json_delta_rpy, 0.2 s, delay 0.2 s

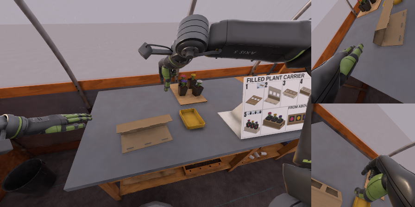R 482 -134 1060, 12 0 -99, 99 4 12, 22, tips 15 21 125, 15 72 125, 6 44 74, -10 41 66, -22 39 60. L 406 260 913, 4 -4 -100, -72 69 -6, 29, tips 55 -104 74, 27 -143 97, 4 -153 102, -17 -145 98, -39 -121 88. Base. Camera 104 -17 1284, 75 -16 -64, -21 -98 0

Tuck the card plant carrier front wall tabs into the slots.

{"right": {"position": {"x": 2.6, "y": 50.1, "z": -29.3}, "rotation": {"roll": 0.2, "pitch": 1.9, "yaw": 0.8}}, "left": {"position": {"x": -5.2, "y": -6.9, "z": -27.4}, "rotation": {"roll": 0.0, "pitch": -0.7, "yaw": -12.7}}}
